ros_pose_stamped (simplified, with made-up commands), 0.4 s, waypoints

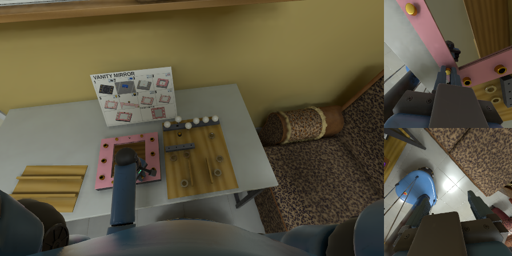R 32 -511 117, 0 0 -100, -40 -92 0, 94. L 348 255 59, 0 0 -100, 90 -43 0, 13. Base. Camera 100 3 884, 54 3 -84, 5 -100 0
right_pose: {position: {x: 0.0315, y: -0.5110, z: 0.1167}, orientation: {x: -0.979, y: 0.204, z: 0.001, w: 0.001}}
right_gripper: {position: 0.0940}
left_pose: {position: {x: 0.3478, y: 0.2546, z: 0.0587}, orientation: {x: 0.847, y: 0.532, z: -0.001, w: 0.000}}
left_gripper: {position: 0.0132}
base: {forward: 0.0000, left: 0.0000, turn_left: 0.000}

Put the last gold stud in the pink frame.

right_pose: {position: {x: 0.0316, y: -0.5109, z: 0.1168}, orientation: {x: -0.979, y: 0.204, z: 0.001, w: 0.001}}
left_pose: {position: {x: 0.3477, y: 0.2546, z: 0.0585}, orientation: {x: 0.847, y: 0.532, z: -0.001, w: 0.000}}
left_gripper: {position: 0.0262}
base: {forward: 0.0000, left: -0.0001, turn_left: 0.000}
